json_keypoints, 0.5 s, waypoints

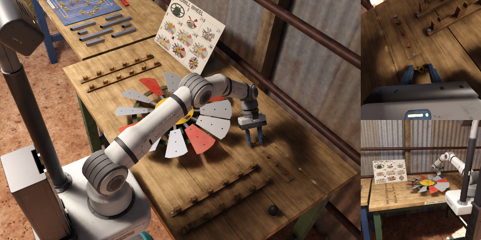R 725 2 19, -9 -56 -82, -94 33 -12, 39. Base. Camera -79 -660 1202, 36 58 -73, 86 -51 2
{"arm": {"points": [736.0, 69.9, 117.2, 752.3, -7.4, 22.3, 697.1, 11.8, 15.3]}, "base": [0.0, 0.0, 0.000]}

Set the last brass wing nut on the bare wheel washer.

{"arm": {"points": [719.0, 92.9, 171.9, 732.5, 17.3, 76.4, 686.2, 32.2, 70.6]}, "base": [0.1, 0.0, 0.000]}
